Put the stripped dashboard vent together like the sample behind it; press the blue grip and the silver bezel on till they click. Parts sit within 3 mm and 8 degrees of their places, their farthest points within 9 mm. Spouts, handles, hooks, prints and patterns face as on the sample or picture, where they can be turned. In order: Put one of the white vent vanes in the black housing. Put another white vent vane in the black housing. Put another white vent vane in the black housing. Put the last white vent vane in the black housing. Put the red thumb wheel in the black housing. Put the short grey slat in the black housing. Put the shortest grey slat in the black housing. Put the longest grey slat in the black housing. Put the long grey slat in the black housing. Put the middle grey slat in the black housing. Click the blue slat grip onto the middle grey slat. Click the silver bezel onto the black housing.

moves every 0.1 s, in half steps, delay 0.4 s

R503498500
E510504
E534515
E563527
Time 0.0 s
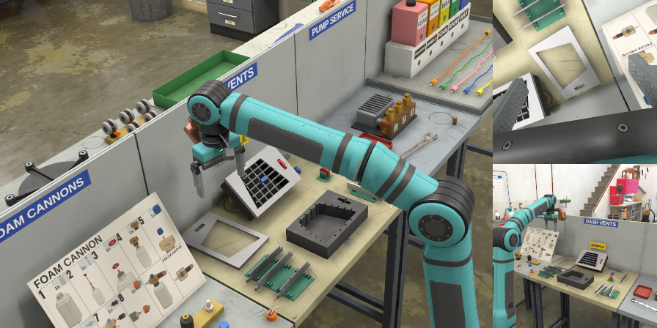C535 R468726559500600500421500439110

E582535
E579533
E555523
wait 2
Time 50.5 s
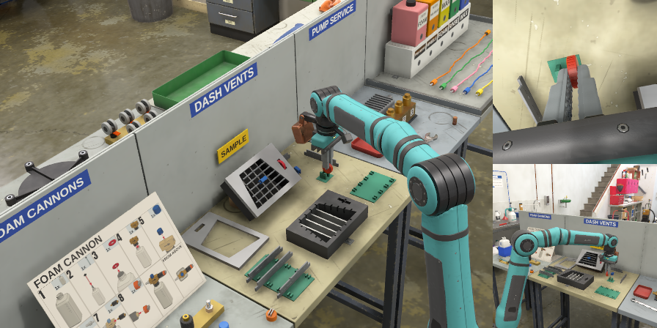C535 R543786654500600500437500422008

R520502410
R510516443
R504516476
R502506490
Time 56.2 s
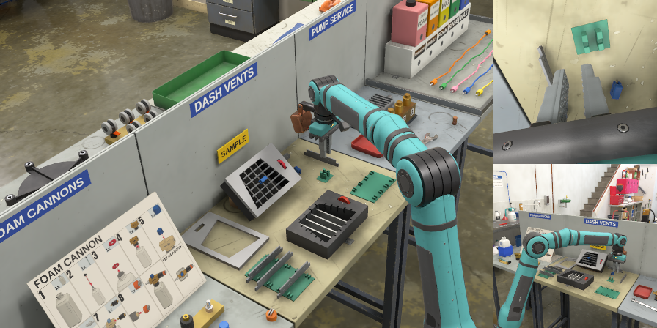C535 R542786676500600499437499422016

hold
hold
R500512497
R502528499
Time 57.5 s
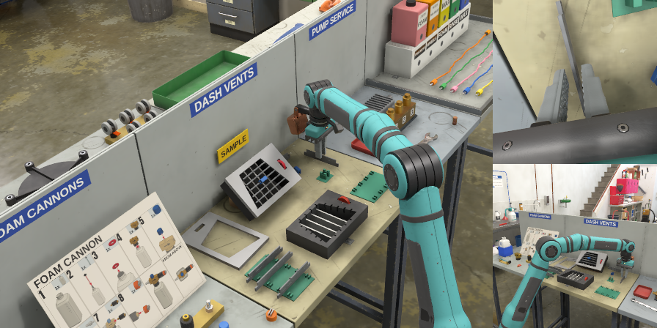C535 R540798687500600500438500422016

R500498497500500500484
hold
hold
hold
hold
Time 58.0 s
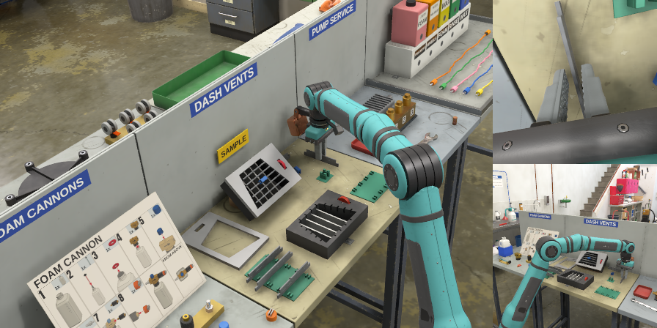C535 R540799687500600500438500422016

hold
R499494498
R498474497501502502500
R498450491501504502500
R498432468500514500500
R496430447500526500500
R492448426500538500500
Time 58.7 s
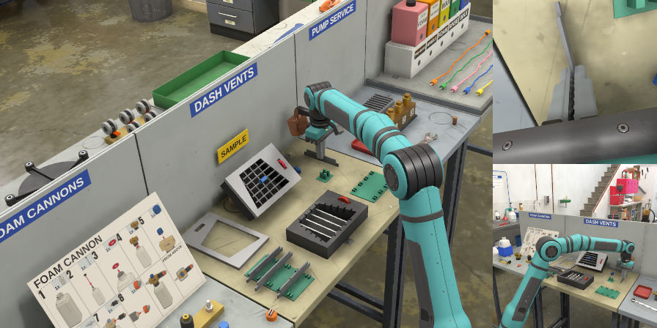C535 R540799687500600500438500422002

R490468416500542500500
R492486413500544500500
R491492413500544500500
R492490411500546500500
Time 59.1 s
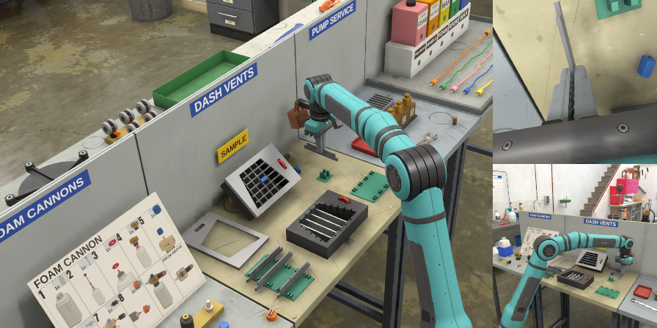C535 R540790683500600500432500427002

R491490410500546500500
R491490412500544500500
R490492411500544500500
R490490412498544499500
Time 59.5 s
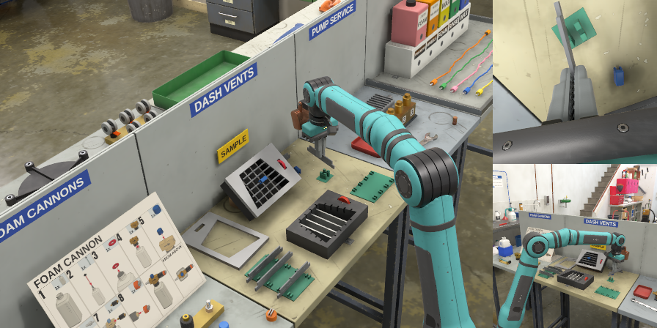C535 R538786668500600500415500448002

R493490411498546499500
R492490413498544500500
R490490412500544500500
R492490412500544500500
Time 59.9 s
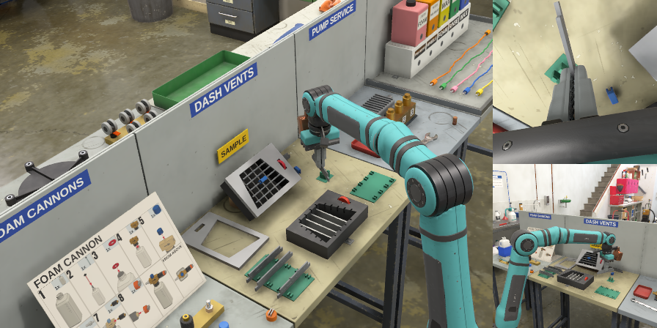C535 R537784653500600501403500474002

R492490410500544500500
R491490412500546500500
R491490412500546500500
R491490414500544500500
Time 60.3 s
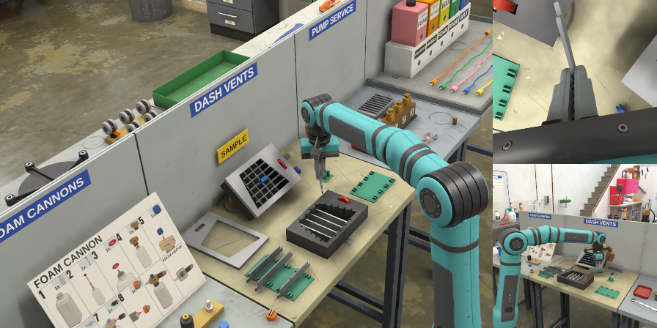C535 R535783637500600500400500503002

R492492412498544501500
R491496413498544501500
R493502417498542501500
R494518439500532500500
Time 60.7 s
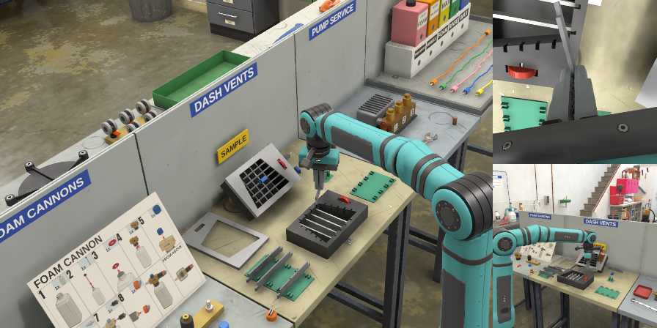C535 R533782621500600500405500531002

R497532463500518500500
R499530486
hold
hold
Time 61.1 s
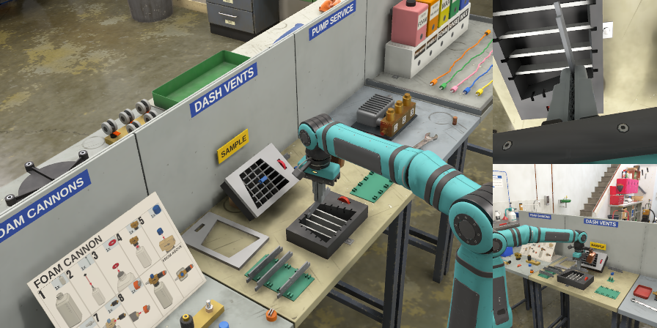C535 R532781606500600500417500556002

hold
hold
hold
hold
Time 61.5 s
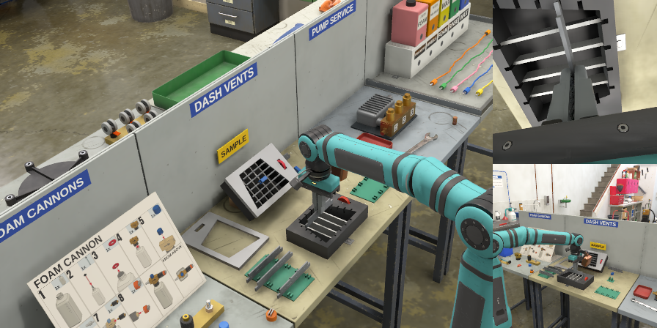C535 R531786601500600500422500563002

hold
R503498500
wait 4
R502500499
R500502497500502500500
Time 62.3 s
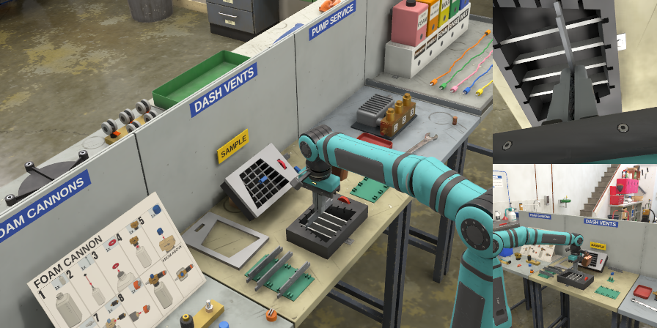C535 R531786601500600500422500562002

R499506498
R499508498
R502512499
R502512499
R502512499
R502512499
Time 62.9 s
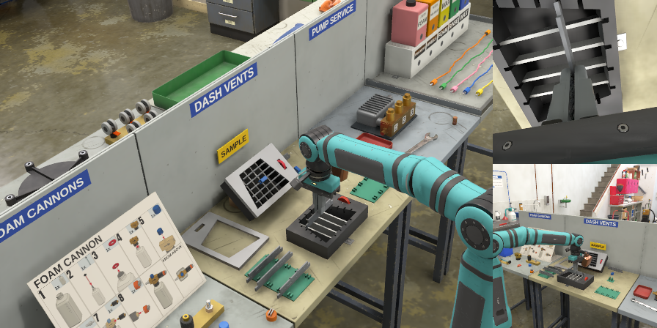C535 R531787601500600500422500563002

R502512499
R502510499
hold
hold
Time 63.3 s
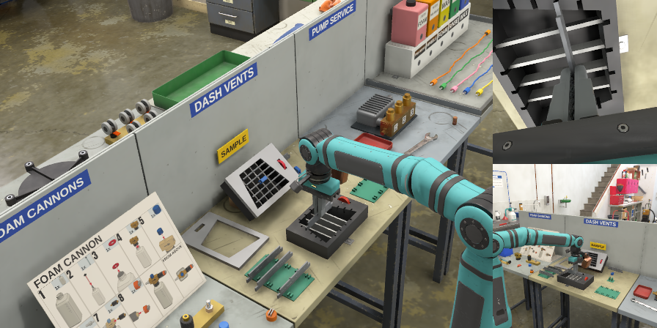C535 R531789601500600500422500563002

R502498499
hold
hold
hold
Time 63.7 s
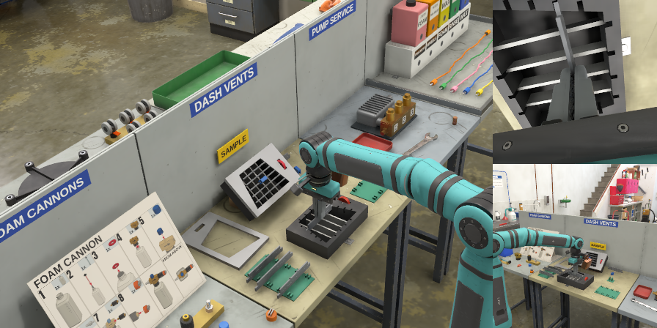C535 R531792601500600500422500563002

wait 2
R502498499500500500510
R502498499500500500507
R502496499
R501480502
R499460508501500502500
R496458542503500507500
R492470579503500513500
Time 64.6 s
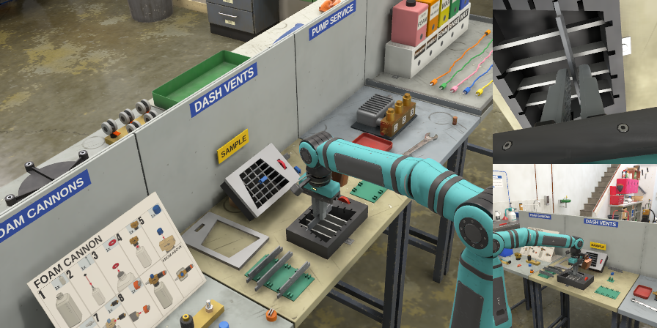C535 R531792601500600500422500563009

R490486608504500517500
R488494618505502519500
R489496620505502519500
R489496623505502519500
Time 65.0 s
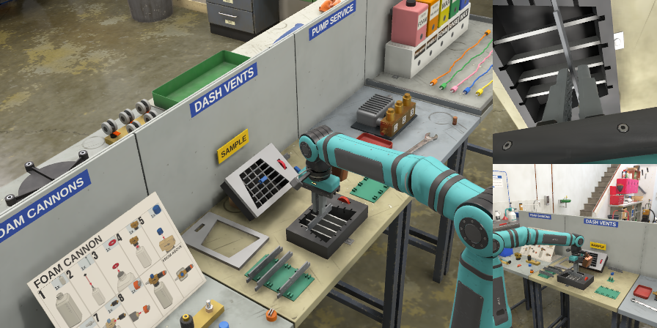C535 R531786603499600500422499563009

R490496623505500519500
R489496621507502520500
R488496620507502520500
R487496621507502520500
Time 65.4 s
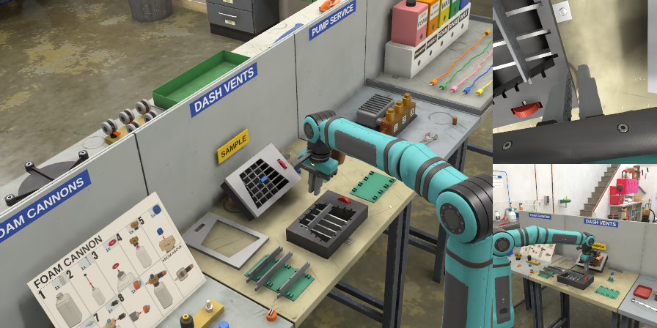C535 R529785627486599503424488563009

R482496621506502519500
R477496620506502519500
R470496617506502516500
R462496614505500514500
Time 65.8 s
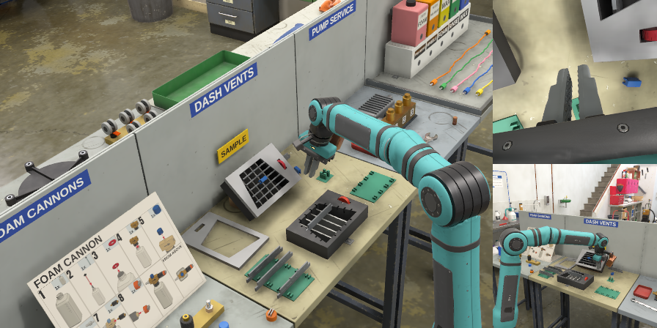C535 R526784649474596506426476563009

R455500608504500513500
R451506601504500513500
R461520570
R476530536
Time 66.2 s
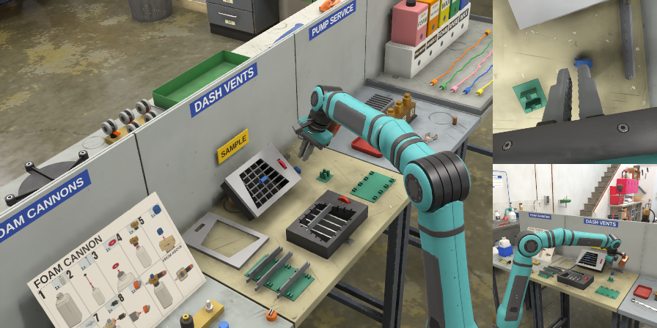C535 R523784669465593508430468563009

R491524508
R497512500
hold
hold
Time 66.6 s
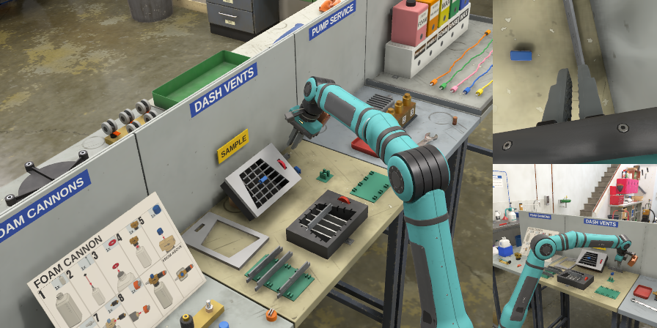C535 R515786688458590510432462563009

hold
hold
hold
R499496496
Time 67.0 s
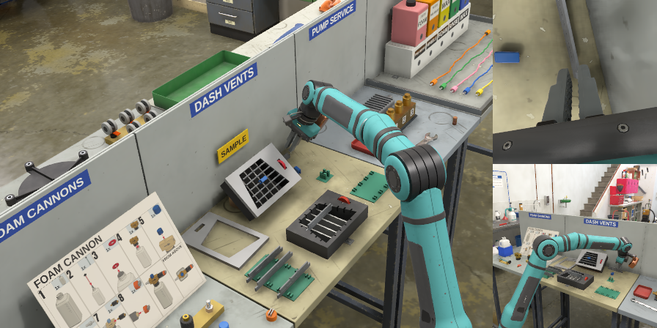C535 R514790689458590510432461562009

hold
R499496496
R499496496
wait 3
R494510500500500500512
R489524500
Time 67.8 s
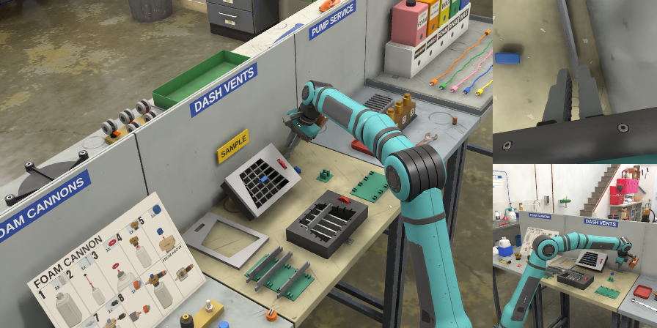C535 R513790689458590510432461562009

R482534501
R482534501
R484528501
R489524500
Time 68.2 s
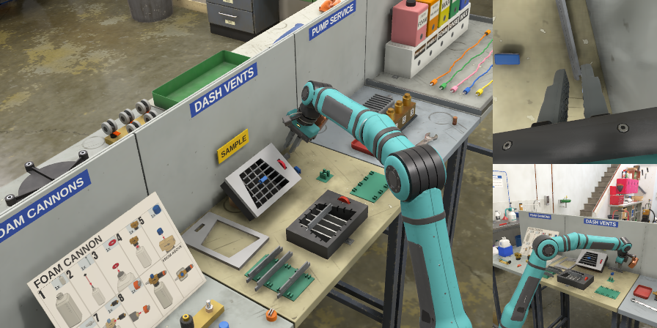C535 R513792689458590510432461563021

R492514500
hold
hold
hold
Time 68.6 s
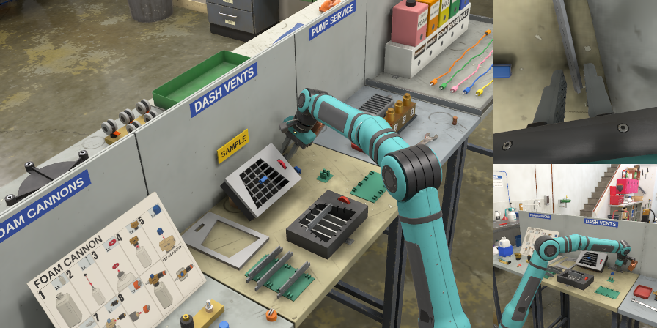C535 R510797690458590510432461563021

R500496497501502501479
hold
hold
hold
hold
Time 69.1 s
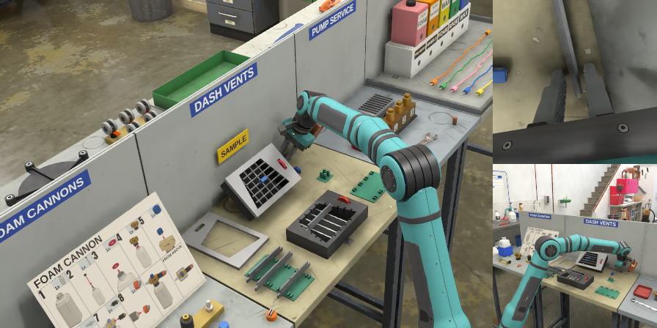C535 R509799690458590510432461563021

hold
R500494497
R500476497
R500450497
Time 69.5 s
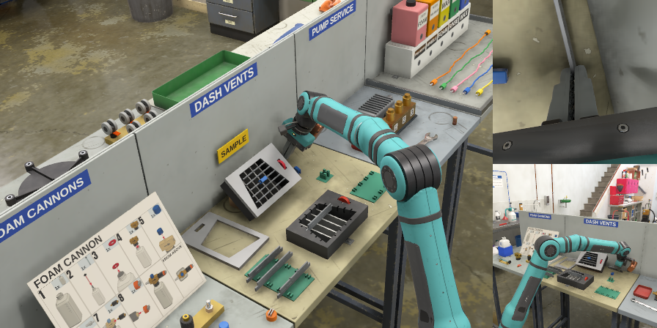C535 R509799690457590511433461563002

R500418497
R500394497
R500380497
R500374497
R500374497
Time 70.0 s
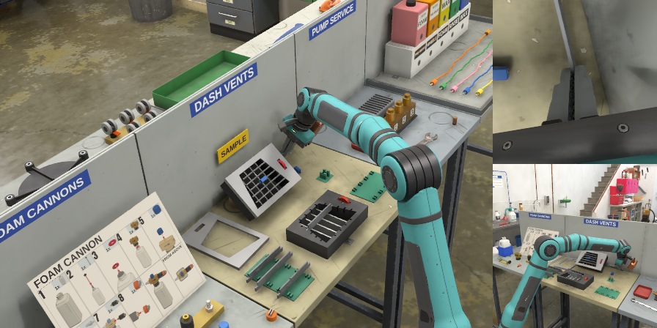C535 R509794690457590511433461563002

R500376494499498499500
R505386476497498497500
R512406451496498496500
R523450419493498493500
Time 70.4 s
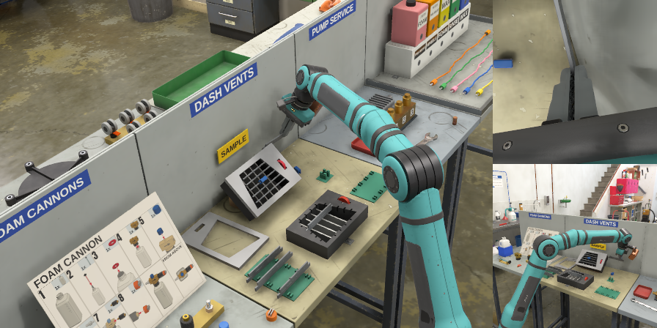C535 R509773690458590511433461563002

R529496396492498488500
R533534385488498487500
R532544384488496487500
R534548386488496487500
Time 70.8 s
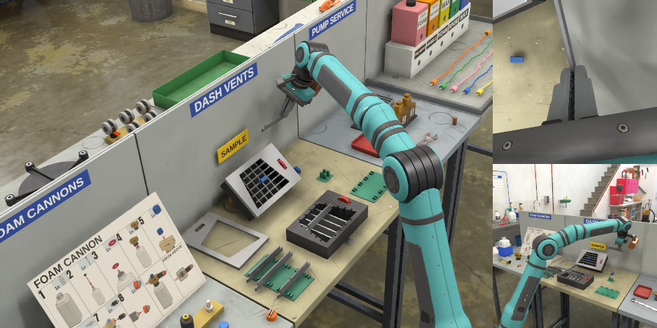C535 R511754685459591509432463563002

R534546386489496485500
R534546384490498485500
R534546385488496486500
R535546385489496488500
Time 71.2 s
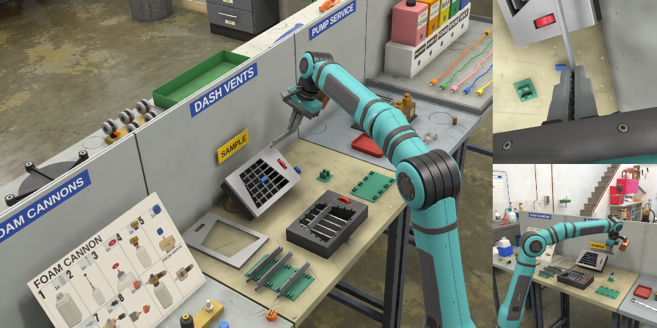C535 R517760662467594501428474564002

R534546386490496488500
R533544385490498488500
R532544386487498488500
R534546388487496487500
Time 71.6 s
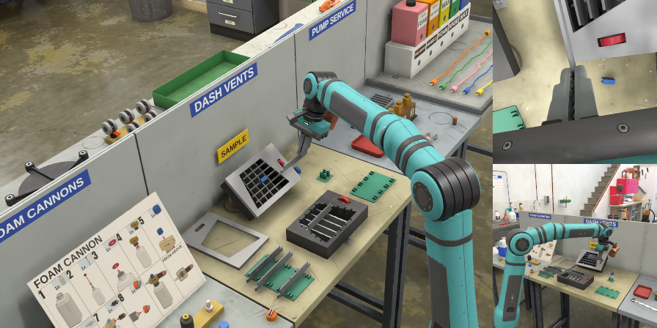C535 R524769642475597495425484564002

R532546395490496488500
R523544421492498491500
R513538453
R506526482
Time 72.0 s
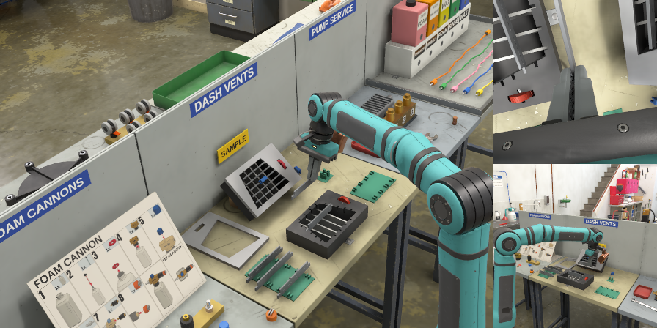C535 R530778621482598487423494564002

R503512495
hold
hold
hold
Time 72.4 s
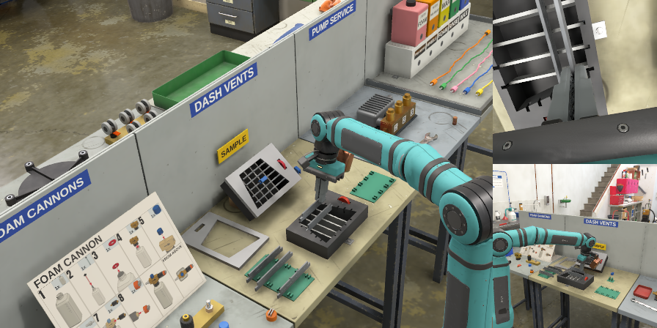C535 R533785611486598484422499563002

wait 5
R500500497502500499500
R499504496503500497500
R499508496
R500510497
R499510498
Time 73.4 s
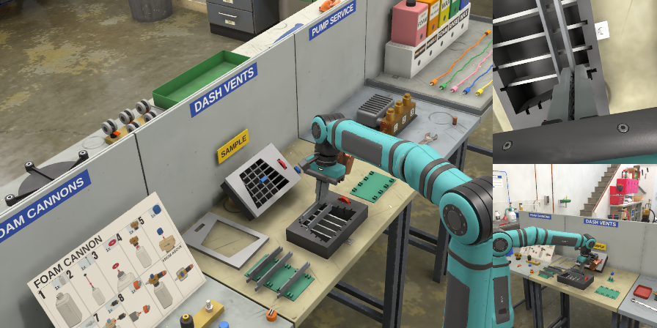C535 R533786611486598484422500563002

R499510498
R500512497
R500514497
R500512497
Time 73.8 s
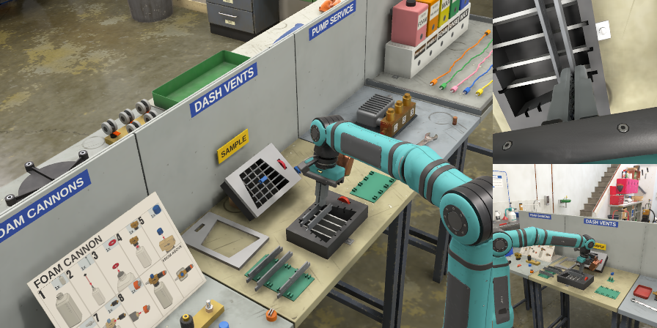C535 R533788611487598485422500563002

R500510497
hold
hold
R500498497
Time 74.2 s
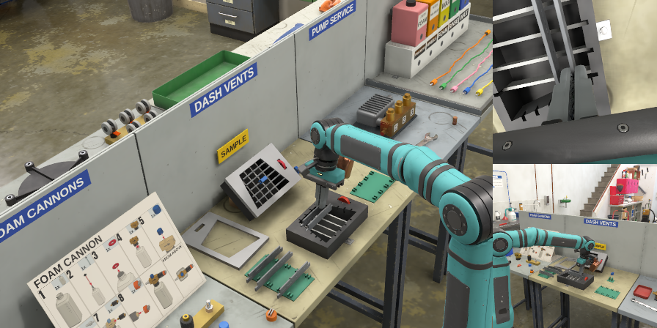C535 R533791611487598485422500563002

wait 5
R499498498498500501510
R499498498498500501507
hold
hold
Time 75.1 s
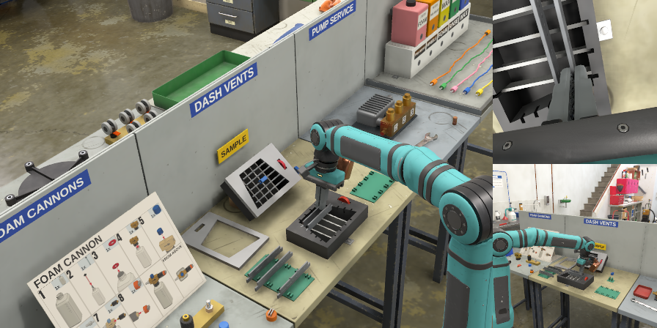C535 R533791611488598485422500563002

R500490497
R499472496
R490460482502500499500
R472462453505500496500
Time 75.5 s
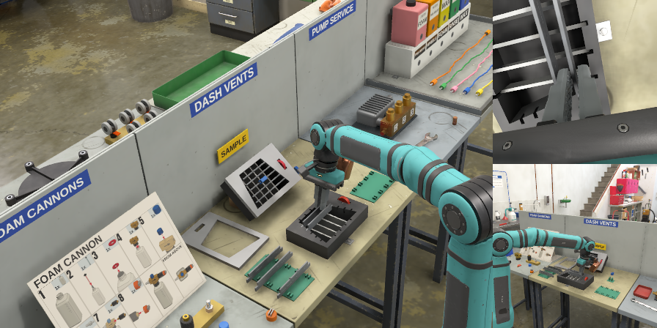C535 R532791611487598485422500563009

R453476427506500495500
R440488410508500494500
R437496407508500494500
R434498404508500494500
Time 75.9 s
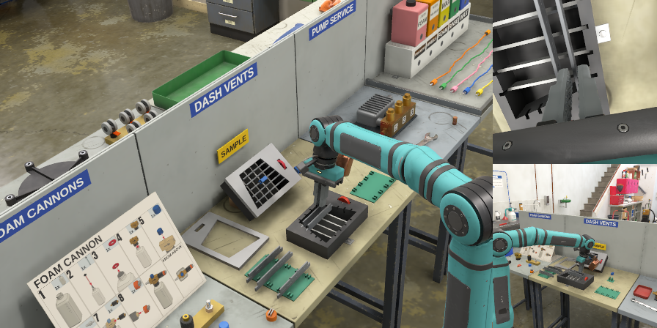C535 R531787609488598485422500563009

R437500404508500494500
R436500403506500495500
R437500404506500495500
R436498403506500495500
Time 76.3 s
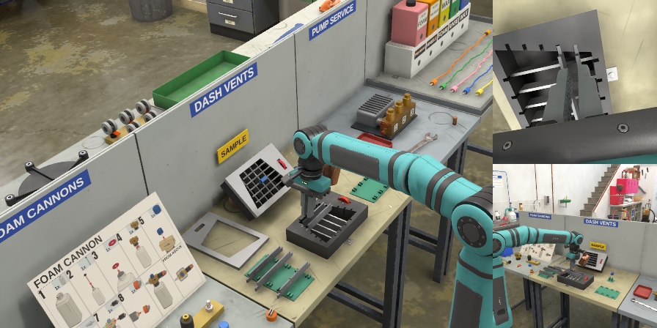C535 R521785594492599490422500563009

R437498404508500494500
R438498406506500495500
R446504418506500495500
R462514441
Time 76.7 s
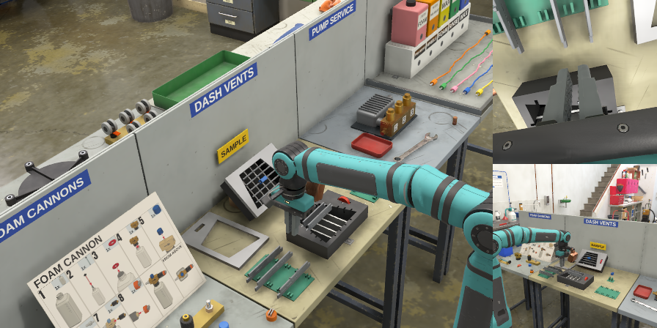C535 R509785576496600495422500563009

R478520467
R491514486
hold
R502498499
